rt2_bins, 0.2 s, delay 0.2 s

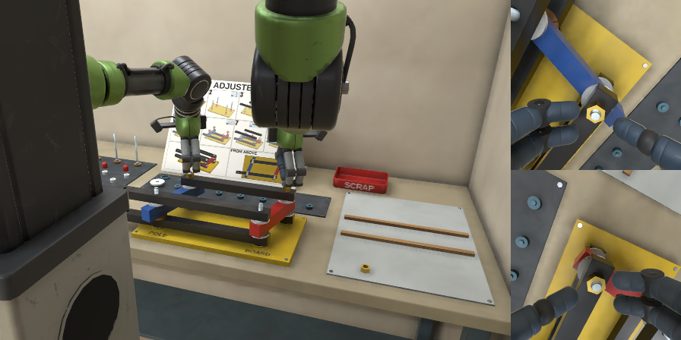R 548 -127 109, -6 -3 -100, -87 -49 7, 28, tips 0 -23 130, 12 22 131, -12 22 131. L 550 113 109, -6 -4 -100, 87 49 -7, 28, tips 0 23 129, 12 -22 130, -12 -22 131. Base. Camera -315 -298 496, 89 26 -38, 28 -96 2

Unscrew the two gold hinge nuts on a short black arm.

0 128 128 126 128 128 128 218 128 133 128 128 124 128 128 123 128 128 128 125 128 128 128 217 128 123 128 128 132 128 128 132 128 128 128 128
